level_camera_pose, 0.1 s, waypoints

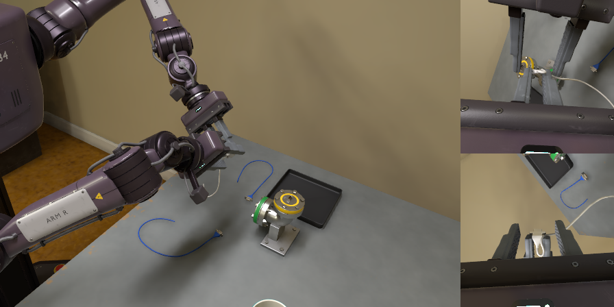R 34 505 686, 64 46 62, -62 78 7, 50. L 29 497 708, 55 56 -62, -68 73 5, 14. Camera 722, 4 58 81, 100 -7 0
R509626421564546562438578507050 L507624427555556438432573505014

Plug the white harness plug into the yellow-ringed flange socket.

R495616406564546562438578507050 L499626443545569443419558505000
